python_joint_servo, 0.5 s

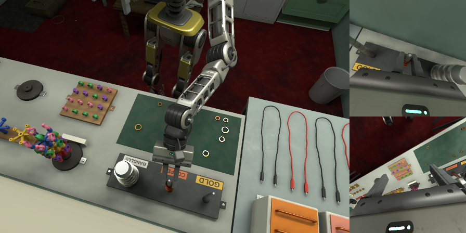R joints 128 4 -96 73 -53 98 -111, 402 35 401, 0 0 -100, 0 100 0, 110. L joints 57 31 -34 52 25 -58 -151, 702 416 129, 66 25 -71, 36 -93 0, 19. Torso joints 465. Base. Camera 799 484 759, -42 -24 -88, -51 86 1
right.servo_j([2.233, 0.075, -1.682, 1.274, -0.922, 1.711, -1.934])
right.gripper.move(0.110)
left.servo_j([1.000, 0.547, -0.601, 0.914, 0.438, -1.004, -2.630])
left.gripper.move(0.019)
torso.move(0.465)
base.move(0.000, 0.000, 0.000)

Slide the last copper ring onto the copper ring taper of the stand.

left.servo_j([0.974, 0.566, -0.597, 0.969, 0.436, -1.025, -2.609])
left.gripper.move(0.034)
